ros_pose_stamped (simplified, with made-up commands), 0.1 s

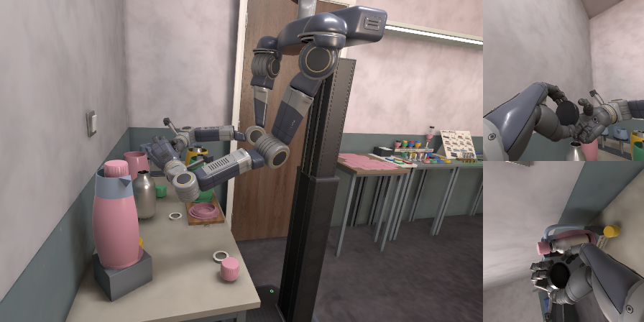R 496 -22 384, -1 97 26, 73 19 -66, 68, tips 15 5 125, 24 88 126, 6 88 125, -10 40 66, -21 39 60. L 496 -2 389, 1 -97 -26, -56 21 -80, 50, tips 15 -15 125, 24 -79 125, 6 -79 125, -10 -42 56, -22 -42 51. Base. Camera 493 908 635, -27 -92 -29, -96 26 8
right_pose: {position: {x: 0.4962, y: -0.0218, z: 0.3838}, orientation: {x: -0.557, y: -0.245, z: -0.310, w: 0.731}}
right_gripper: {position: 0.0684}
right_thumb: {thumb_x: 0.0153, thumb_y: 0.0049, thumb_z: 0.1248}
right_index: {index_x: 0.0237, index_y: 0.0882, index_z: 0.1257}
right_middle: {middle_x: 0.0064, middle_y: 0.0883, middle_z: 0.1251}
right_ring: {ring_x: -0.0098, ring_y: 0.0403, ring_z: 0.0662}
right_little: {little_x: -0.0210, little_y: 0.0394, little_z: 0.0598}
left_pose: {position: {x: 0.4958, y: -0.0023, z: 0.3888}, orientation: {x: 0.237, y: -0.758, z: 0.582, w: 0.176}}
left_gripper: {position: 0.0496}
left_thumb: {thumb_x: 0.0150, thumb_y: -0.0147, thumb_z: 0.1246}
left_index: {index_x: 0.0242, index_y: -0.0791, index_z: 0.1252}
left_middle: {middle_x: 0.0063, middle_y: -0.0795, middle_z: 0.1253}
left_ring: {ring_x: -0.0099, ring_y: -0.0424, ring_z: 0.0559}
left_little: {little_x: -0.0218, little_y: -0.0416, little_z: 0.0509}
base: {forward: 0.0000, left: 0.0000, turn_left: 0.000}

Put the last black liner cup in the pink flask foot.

right_pose: {position: {x: 0.4960, y: -0.0216, z: 0.3838}, orientation: {x: -0.557, y: -0.245, z: -0.310, w: 0.731}}
right_gripper: {position: 0.0673}
right_thumb: {thumb_x: 0.0153, thumb_y: 0.0058, thumb_z: 0.1243}
right_index: {index_x: 0.0237, index_y: 0.0868, index_z: 0.1252}
right_middle: {middle_x: 0.0064, middle_y: 0.0863, middle_z: 0.1251}
right_ring: {ring_x: -0.0099, ring_y: 0.0405, ring_z: 0.0667}
right_little: {little_x: -0.0215, little_y: 0.0395, little_z: 0.0602}
left_pose: {position: {x: 0.4957, y: -0.0026, z: 0.3889}, orientation: {x: 0.237, y: -0.758, z: 0.582, w: 0.176}}
left_gripper: {position: 0.0348}
left_thumb: {thumb_x: 0.0162, thumb_y: -0.0297, thumb_z: 0.1226}
left_index: {index_x: 0.0226, index_y: -0.0719, index_z: 0.1249}
left_middle: {middle_x: 0.0063, middle_y: -0.0720, middle_z: 0.1238}
left_ring: {ring_x: -0.0104, ring_y: -0.0419, ring_z: 0.0565}
left_little: {little_x: -0.0210, little_y: -0.0407, little_z: 0.0515}
base: {forward: 0.0001, left: 0.0000, turn_left: 0.000}
